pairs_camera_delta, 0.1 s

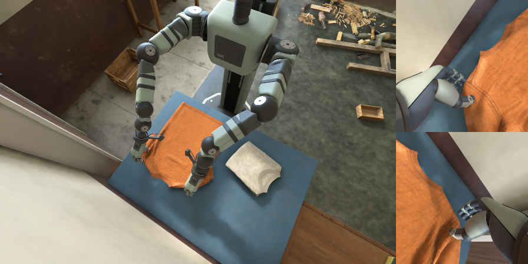R -263 116 913, 4 37 93, -51 80 -30, 34, tips 12 16 105, 17 63 105, 3 63 105, -11 63 102. L -28 240 850, 5 37 93, 52 -80 29, 33, tips 12 -17 104, 18 -62 105, 4 -62 105, -10 -63 102. Base. Camera 1748, -5 -37 -93

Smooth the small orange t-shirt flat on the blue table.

R: position x=-6 y=-16 z=-22 grip=+6 thumb thumb_x=+0 thumb_y=-4 thumb_z=+0 index index_x=+0 index_y=+4 index_z=+0 middle middle_x=+0 middle_y=+4 middle_z=+0 ring ring_x=+0 ring_y=+4 ring_z=+0 | L: position x=+6 y=-10 z=-25 grip=+7 thumb thumb_x=+0 thumb_y=+5 thumb_z=+0 index index_x=+0 index_y=-4 index_z=+0 middle middle_x=+0 middle_y=-4 middle_z=+0 ring ring_x=+0 ring_y=-4 ring_z=+0 | base forward=+0 left=+0 turn_left=+0.0
